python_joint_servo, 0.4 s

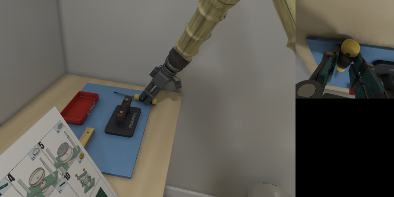R joints 145 12 -33 107 68 -32 81, 728 -563 842, 49 8 -87, -14 99 1, 32. Torso joints 454. Base. Camera 346 209 1360, 38 -76 -53, -88 -48 7
arm.servo_j([2.530, 0.214, -0.583, 1.868, 1.193, -0.551, 1.422])
arm.gripper.move(0.032)
torso.move(0.454)
base.move(0.000, 0.000, 0.000)

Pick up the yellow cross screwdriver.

arm.servo_j([2.561, 0.111, -0.671, 1.847, 1.150, -0.682, 1.523])
arm.gripper.move(0.025)
